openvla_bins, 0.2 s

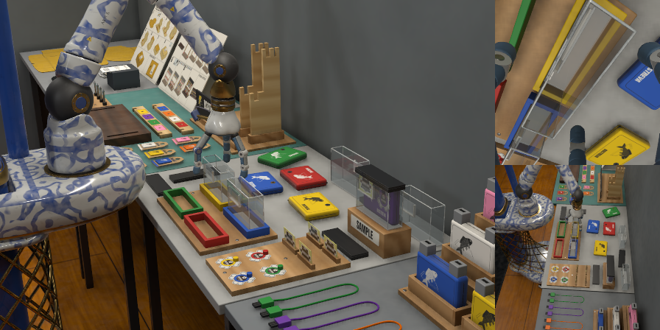R -63 1 1928, -2 94 34, 92 -11 37, 119, tips 0 -68 149, 58 34 149, -58 34 149. Base. Camera 780, -4 -93 -35

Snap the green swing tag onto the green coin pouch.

128 128 128 128 128 128 255 128 124 127 130 129 127 126 129 127 128 128 128
